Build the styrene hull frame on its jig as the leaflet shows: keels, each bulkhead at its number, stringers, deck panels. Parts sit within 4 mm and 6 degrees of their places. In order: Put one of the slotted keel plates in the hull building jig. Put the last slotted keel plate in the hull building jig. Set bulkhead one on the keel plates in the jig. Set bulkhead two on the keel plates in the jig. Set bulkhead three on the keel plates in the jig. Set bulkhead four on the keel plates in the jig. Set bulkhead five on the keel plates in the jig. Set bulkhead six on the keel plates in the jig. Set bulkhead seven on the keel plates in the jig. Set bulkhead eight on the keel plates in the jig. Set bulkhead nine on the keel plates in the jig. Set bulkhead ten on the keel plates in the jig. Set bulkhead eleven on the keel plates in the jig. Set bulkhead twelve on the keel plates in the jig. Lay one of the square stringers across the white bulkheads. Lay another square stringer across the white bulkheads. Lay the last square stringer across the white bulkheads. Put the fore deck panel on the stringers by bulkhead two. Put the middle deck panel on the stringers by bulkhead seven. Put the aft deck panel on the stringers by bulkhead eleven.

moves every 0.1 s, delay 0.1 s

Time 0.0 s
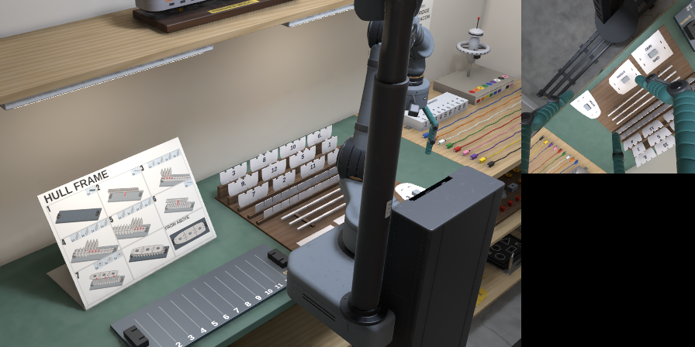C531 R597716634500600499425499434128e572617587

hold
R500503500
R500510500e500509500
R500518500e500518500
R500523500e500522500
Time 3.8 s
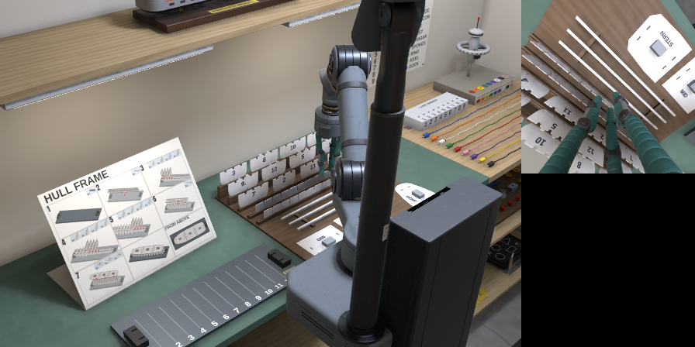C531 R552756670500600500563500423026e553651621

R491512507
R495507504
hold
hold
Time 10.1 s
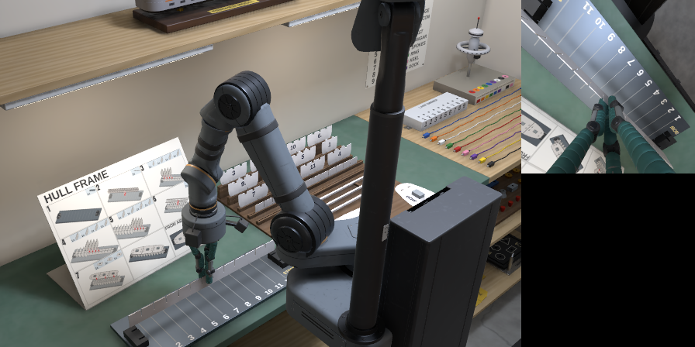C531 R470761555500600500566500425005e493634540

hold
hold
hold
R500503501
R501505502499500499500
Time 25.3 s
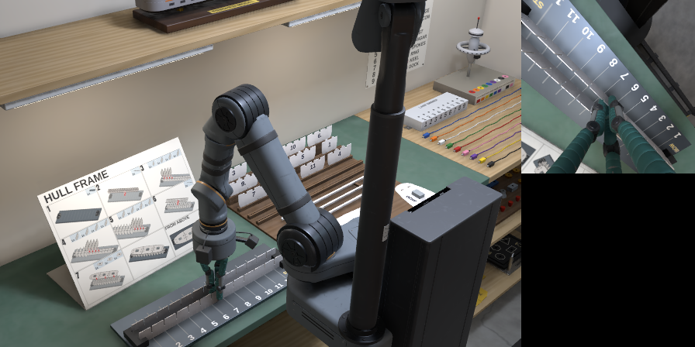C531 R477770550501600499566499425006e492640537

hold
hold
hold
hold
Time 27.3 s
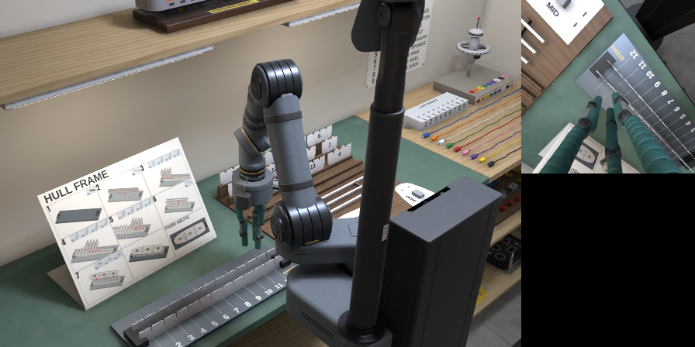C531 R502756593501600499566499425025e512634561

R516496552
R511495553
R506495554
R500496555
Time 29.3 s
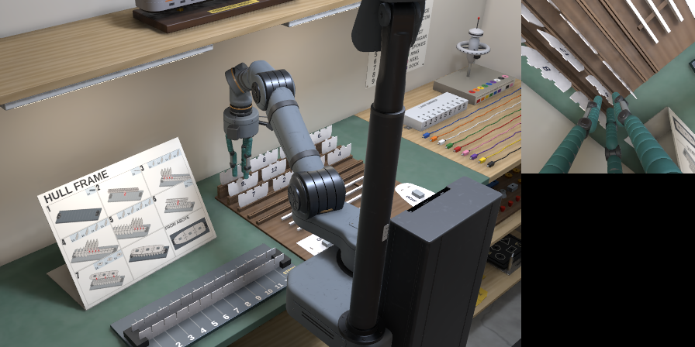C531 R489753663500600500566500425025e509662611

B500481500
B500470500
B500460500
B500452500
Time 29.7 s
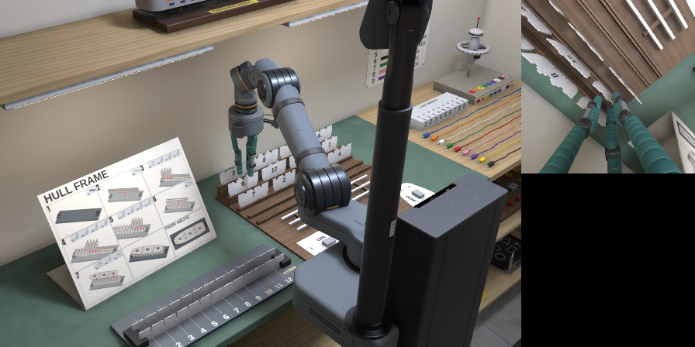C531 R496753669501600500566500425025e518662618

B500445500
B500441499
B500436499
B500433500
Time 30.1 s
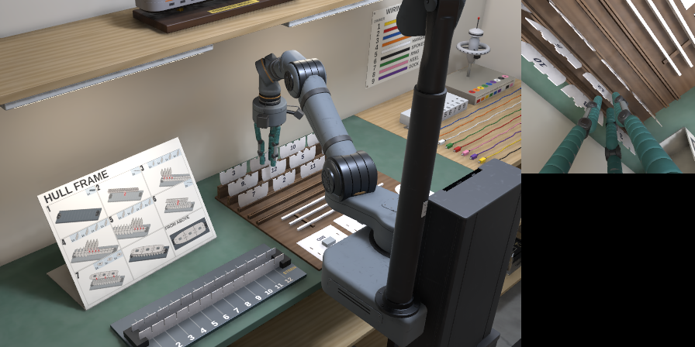C531 R517753688500600500565500424025e537662635

B500432500
B500433500
B500435500
B500439500
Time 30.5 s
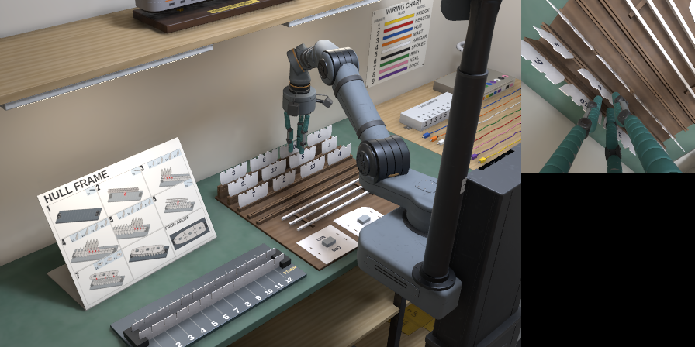C531 R539753708500600500565500424025e560662655

B500444500
B500451500
B500459500
B500467499
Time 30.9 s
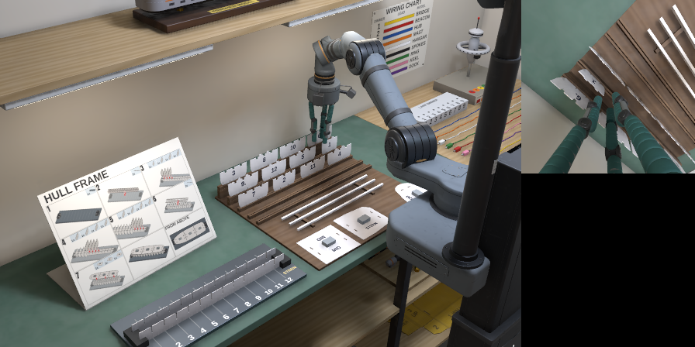C531 R556753723500600500565500424025e576662669

B500476500
B500487500
hold
hold
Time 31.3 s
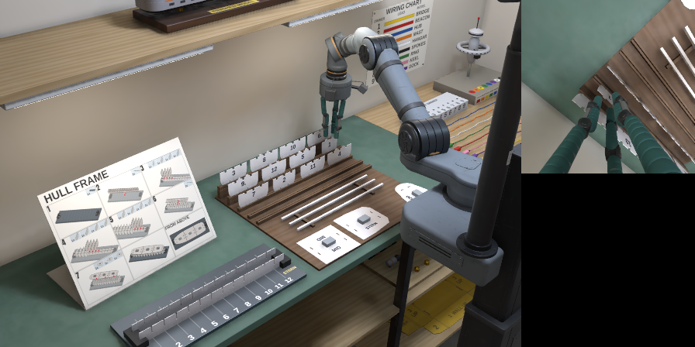C531 R561753727500600500565500424025e581662674

hold
hold
hold
R500500500
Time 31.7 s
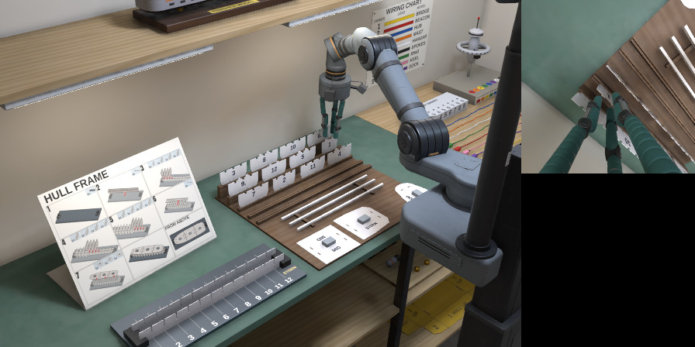C531 R561753727500600500565500424025e581662674

hold
hold
hold
hold
hold
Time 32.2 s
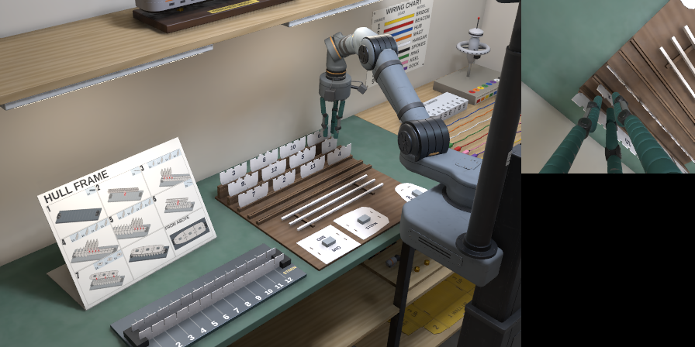C531 R561753727500600500565500424025e581662674

hold
R498505500
R496510500
R496514500
R498515500
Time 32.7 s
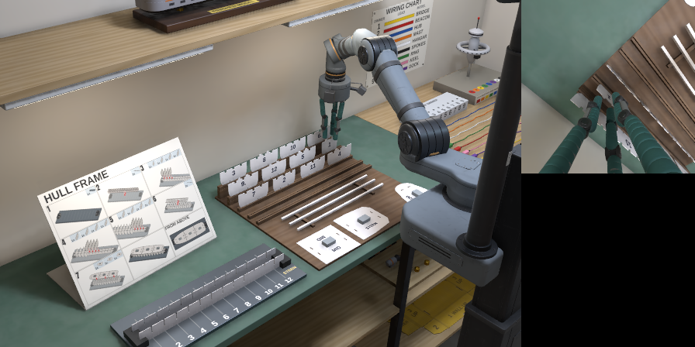C531 R560757727500600500565500424025e580664674

R500513500
R500509500
R500505500
hold
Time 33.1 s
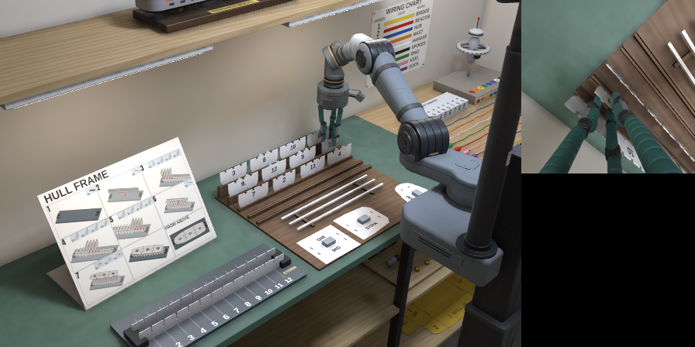C531 R560761727500600500565500424025e580666675

hold
hold
hold
R500500500500499500475
hold
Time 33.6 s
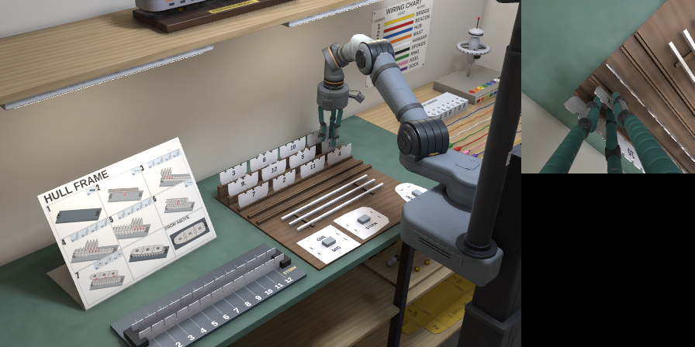C531 R560761727500600500566500425024e580666675

hold
hold
hold
hold
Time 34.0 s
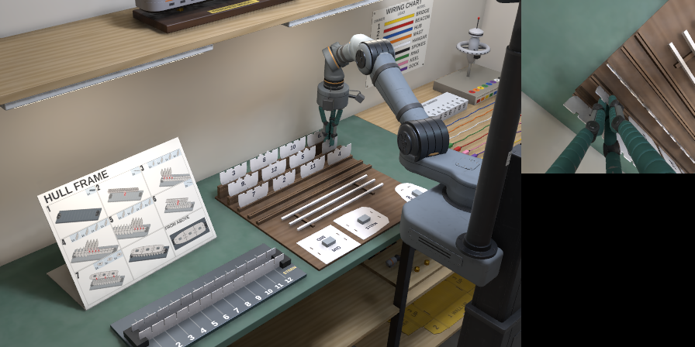C531 R560761727500600500566500425006e580666675

hold
hold
R500498500
R499490500
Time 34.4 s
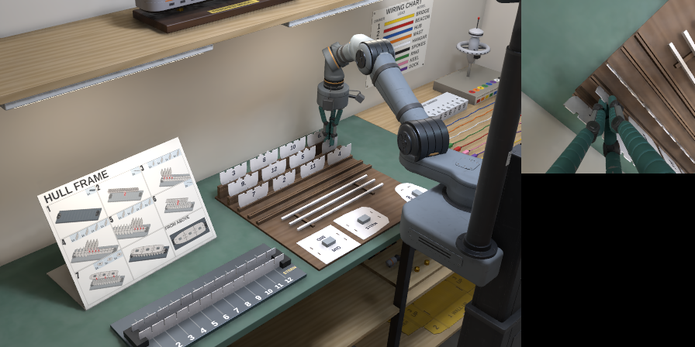C531 R560760727500600500566500425006e580666675

R500480500
R502473498
R506471494
R514479483
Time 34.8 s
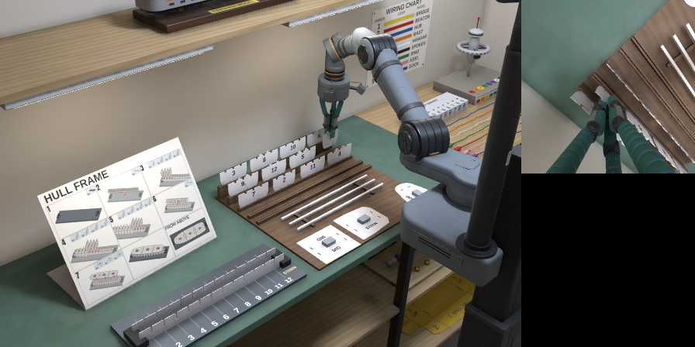C531 R560750725500600500566500425006e581659672

R519488472
R513496460500498500500
R501499452499495500500
R487500449499491499500
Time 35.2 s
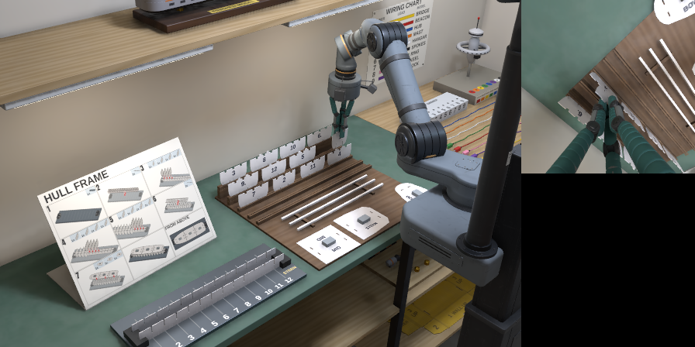C531 R565747710499600501569501427006e584646659

R477501449499488498500e483486463
R473501449499486499500e482489464
R473501450499485499500e484490465
R474500450500485500500
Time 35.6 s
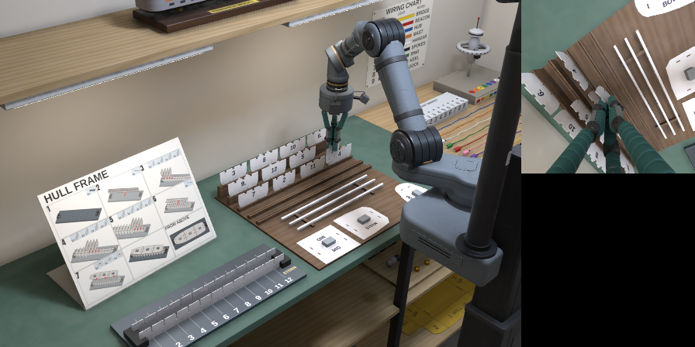C531 R555747688500600500582500442006e577641643

R474500450499485500500
R473500450499485500500
R473501450499485499500
R474501450500485499500
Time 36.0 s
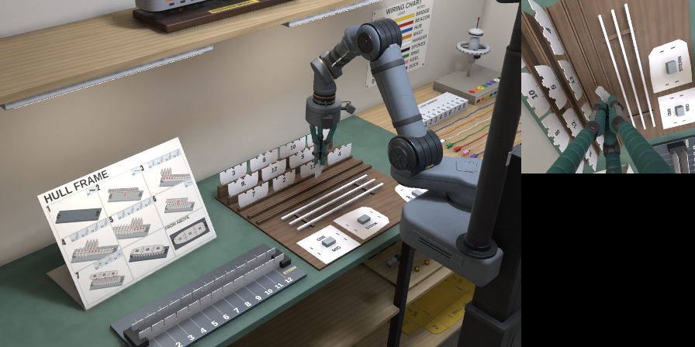C531 R544748666500600500593500462006e572637628

R474500451500485500500
R473500451499485500500
R473500451499485500500
R473501450499484500500
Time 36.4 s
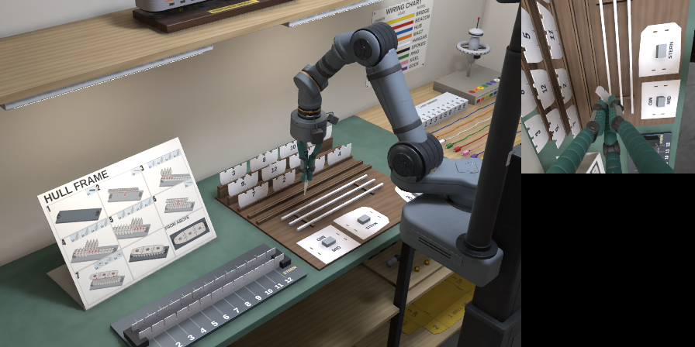C531 R531748642501600500599499488006e566635615

R472501451499485501500
R472500451500485501500
R472500452500485500500
R471500452499485500500e485506471
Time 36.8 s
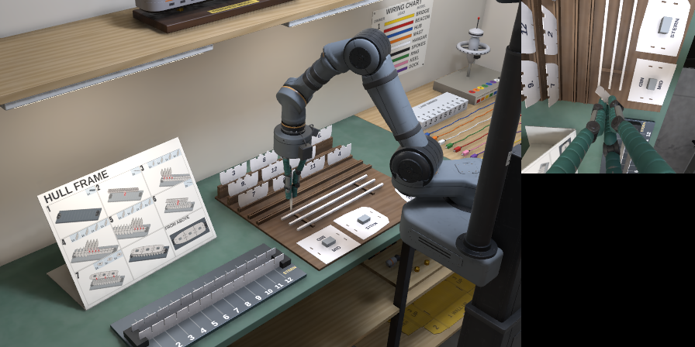C531 R520748623501600501600499508006e561636603

R471501452499485500500
R471500452500485500500
R470500452500485501500
R469500453499485501500
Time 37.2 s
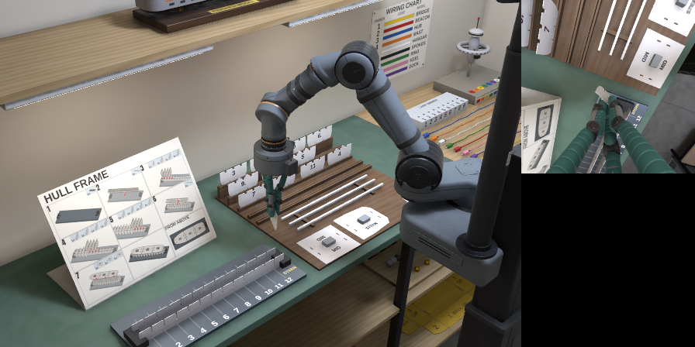C531 R507748602501600501595499530006e554639591

R469500453499485501500
R469500452499485501500
R469501453500485500500
R469501453500486500500
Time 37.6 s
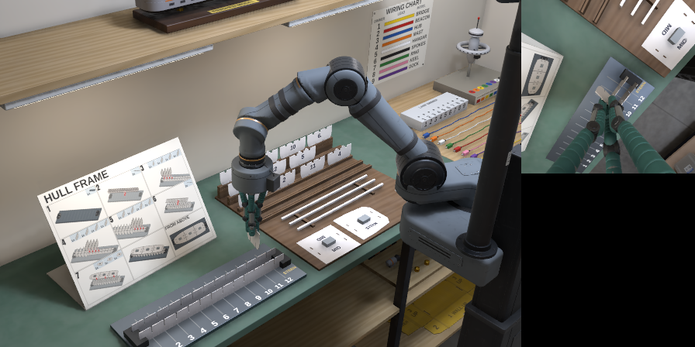C531 R494748581501600501586498551006e545646580

R469501454499487501500
R471500458499489501500
R474500462499492501500
R477502468499496501500
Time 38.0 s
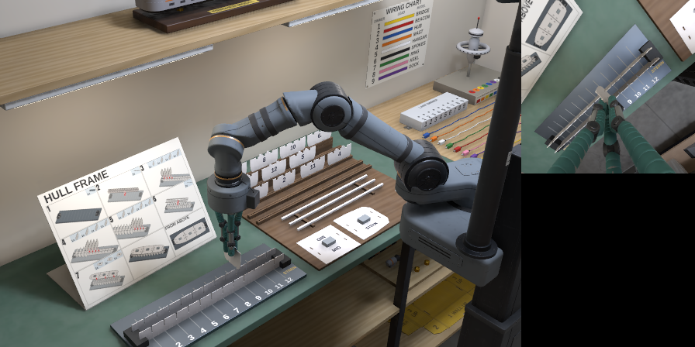C531 R482748563502600501576498564006e537657570

R481504474499498501500
R487506482
R491507489
R495505494500500501500
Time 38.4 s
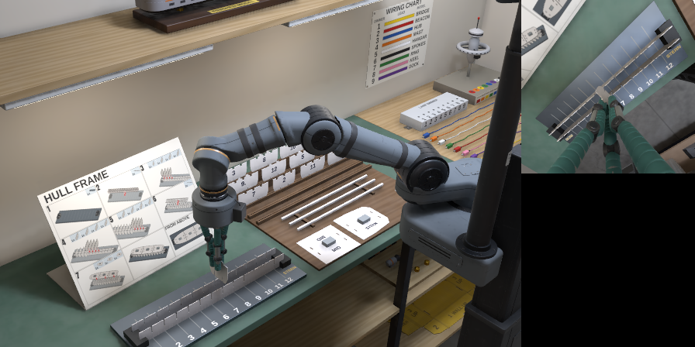C531 R476751554501600500575499566006e532667566

hold
hold
hold
B500501500
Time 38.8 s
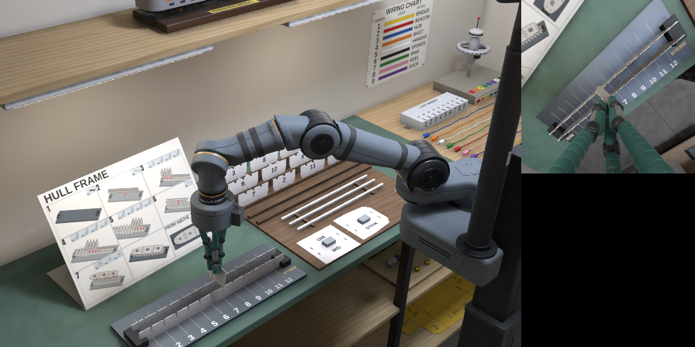C531 R476751554500600501575499566006e532667565

B500508500
B500521500
R499501499 B500535500
B500547500
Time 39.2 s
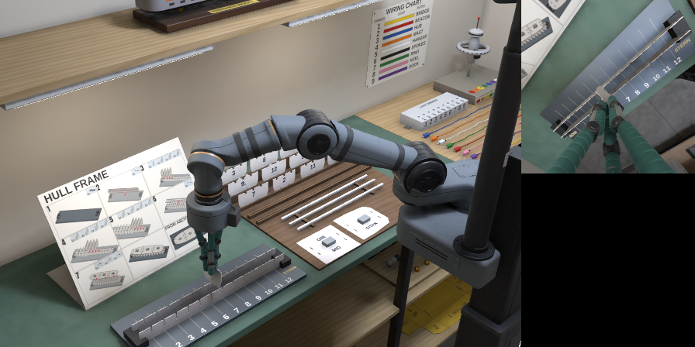C531 R468751547500600500575500566006e526667560

B500555500
B500559501
B500559501
B500555500
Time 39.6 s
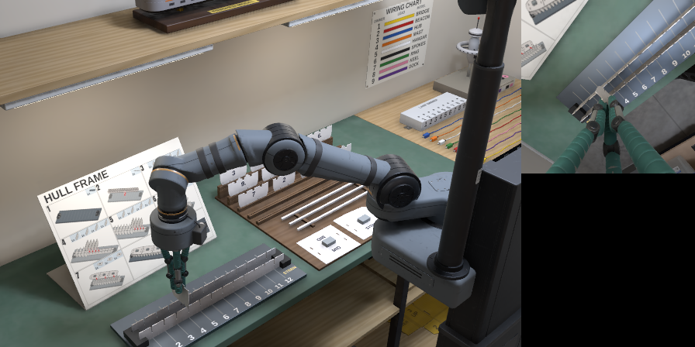C531 R451751532500600501575499566006e508667543

B500547500
B500536500
B500522500
hold
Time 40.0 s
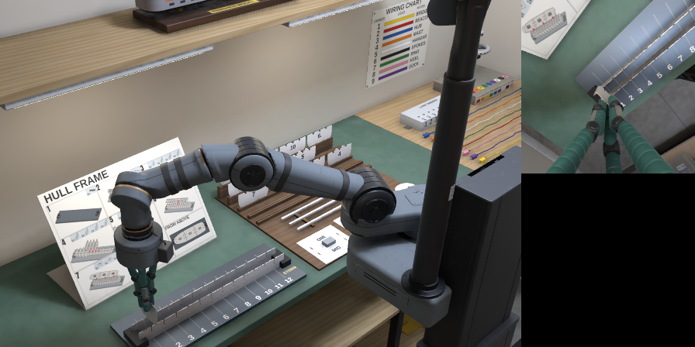C531 R438752520501600501575499566006e495667532

hold
hold
hold
hold
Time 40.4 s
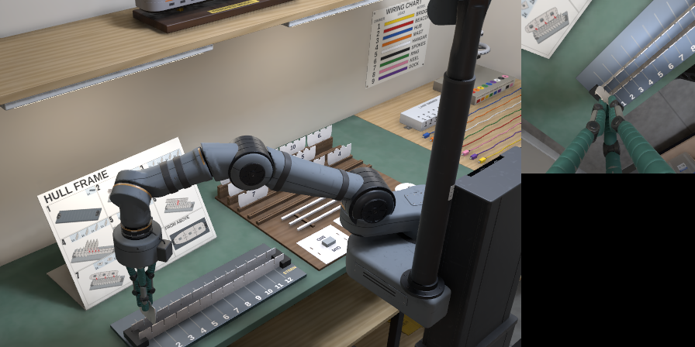C531 R439751521500600500575499566006e495667533

hold
hold
hold
hold
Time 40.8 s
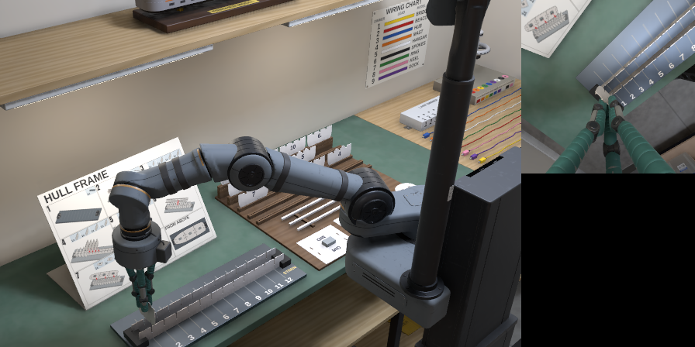C531 R439751521500600501575499566006e495667532

hold
hold
hold
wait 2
R499504502
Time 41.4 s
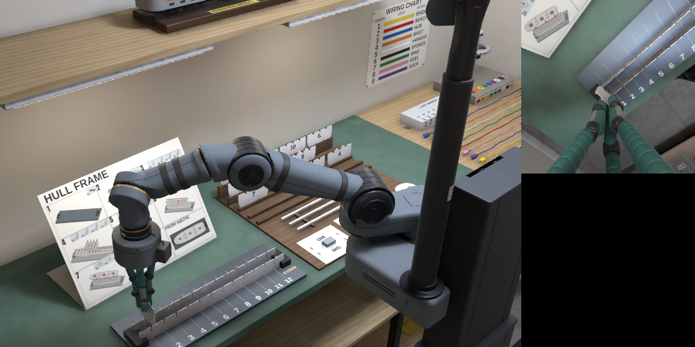C531 R438751521500600501575499566006e495667532

R499507504500500499500
R499506503
R499503501
R500503500
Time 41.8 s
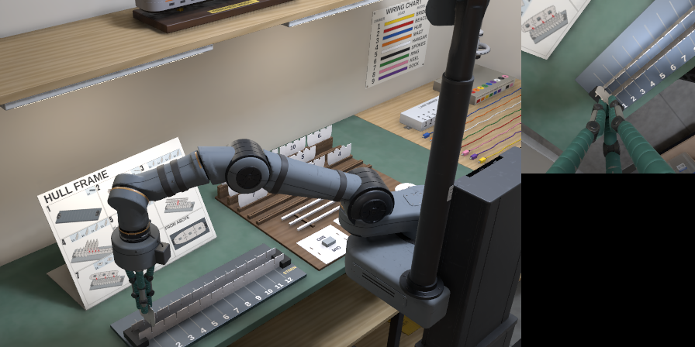C531 R438754522501600500575499566006e494669533

R500504500
R500507500
R499508500
R500509500
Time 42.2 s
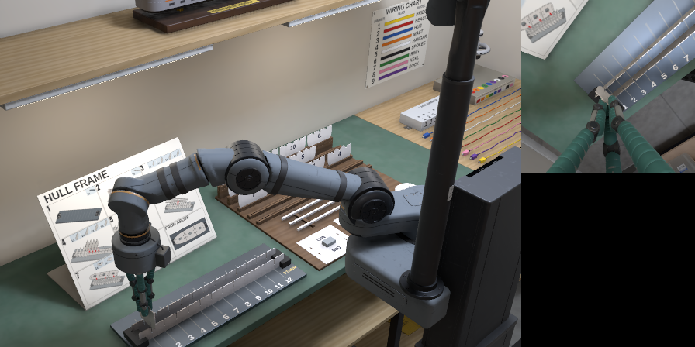C531 R438757522501600501575499566006e494670533

R500510500
R500511501
R500510500
R500509500
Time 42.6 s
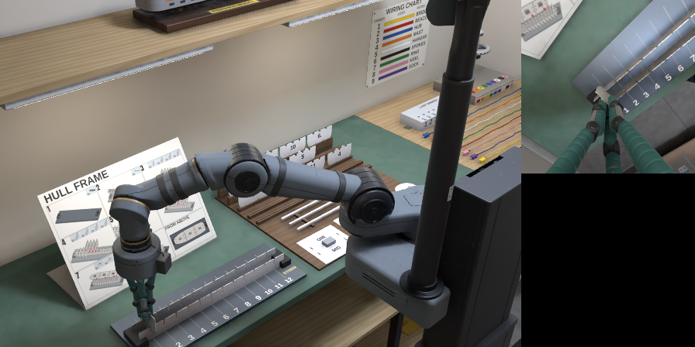C531 R438761522502600501575498566006e493672533

R500509500
R499507500
R500505500
hold
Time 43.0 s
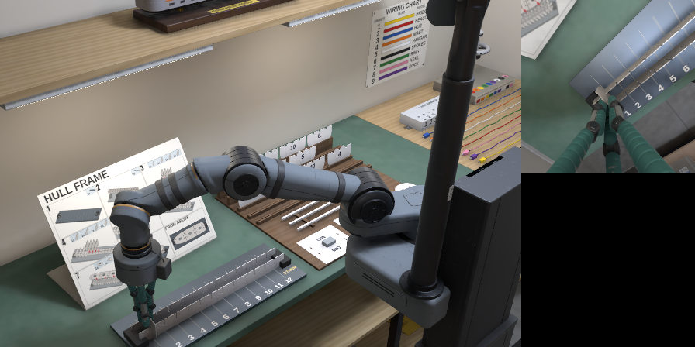C531 R438764522501600501575499566006e493673533

R500501500
hold
hold
R500501500500500500512
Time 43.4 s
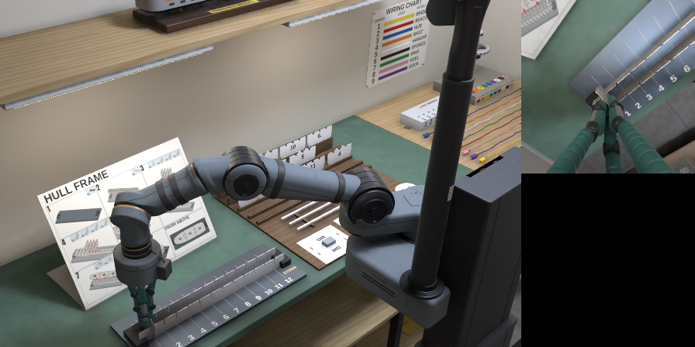C531 R438764522501600501575499566006e493673533

hold
hold
hold
hold
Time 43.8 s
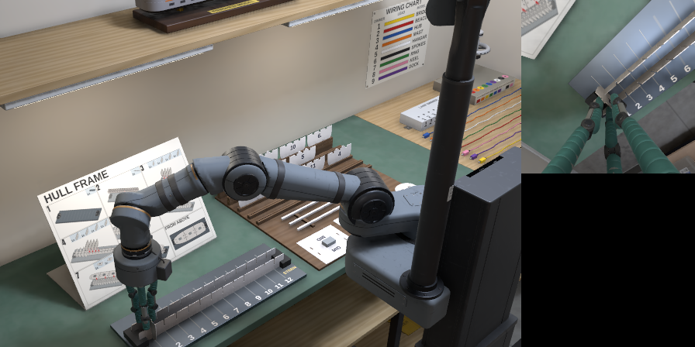C531 R438764522501600501575499566018e493673533

hold
R500495500
R500487500
R501480501
R502478502
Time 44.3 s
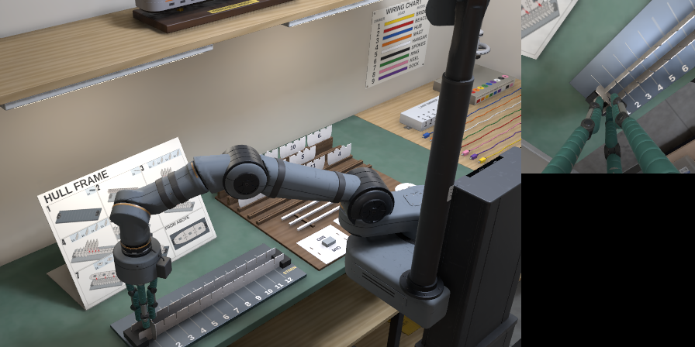C531 R438760522501600501575499566018e494670533

R507483509500501500500
R516491520500502500500
R526496532500504500500
R532498539500508499500
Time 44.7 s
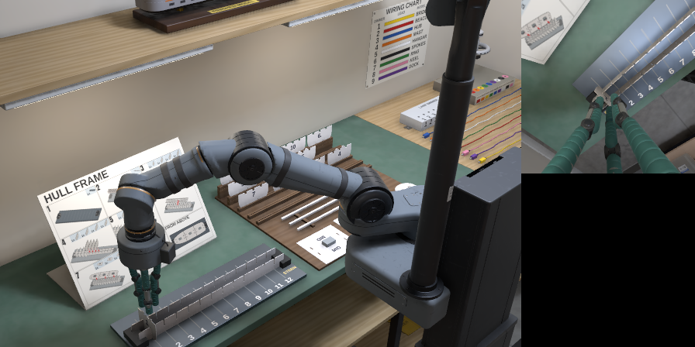C531 R445754530501600501577499564018e499659538

R535499541500511499500e520469520
R535501541500514499500e521473519
R536501540501515499500
R536500542501515499500
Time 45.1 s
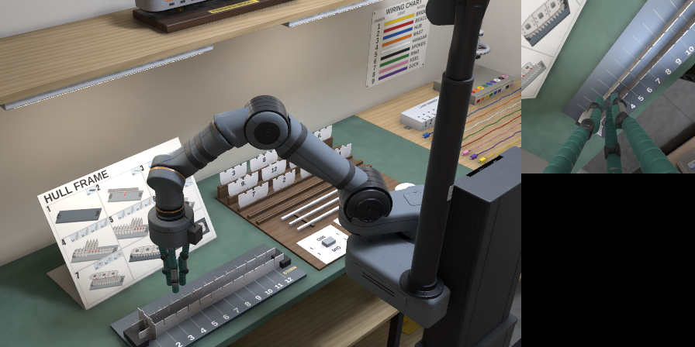C531 R457754546500600500587500550018e508646548

R536500543500516499500
R535500543500516499500
R535500542500516499500
R535500541500515499500
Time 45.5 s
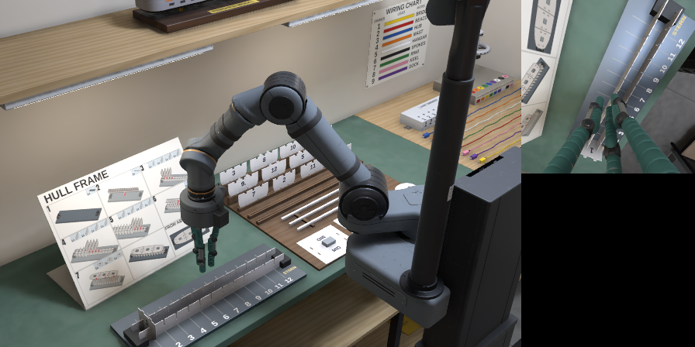C531 R474754566500600500597500525018e516639559

R535500542500515499500
R535500543501516499500
R534501543501516499500e517494521
R534500542500515499500e517496522
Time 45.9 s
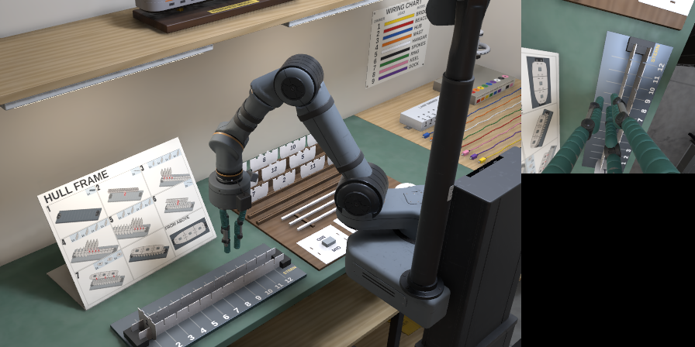C531 R490754585500600500600500501018e525635569

R533500542500515499500
R531500545501516500500
R530500547501516499500
R528500547500515499500
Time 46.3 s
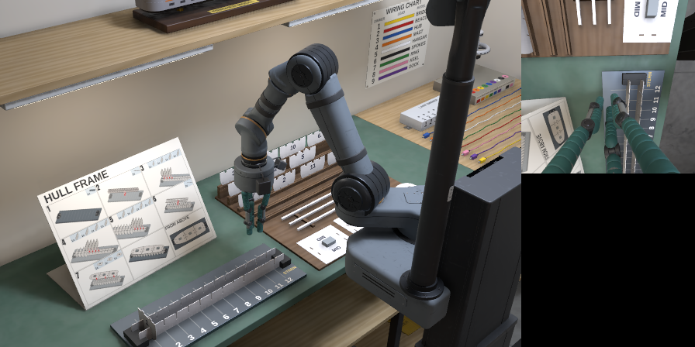C531 R503754604500600500598500478018e532633581

R525500548500515500500
R522500550501515500500
R520500551501516499500
R518500551500516499500
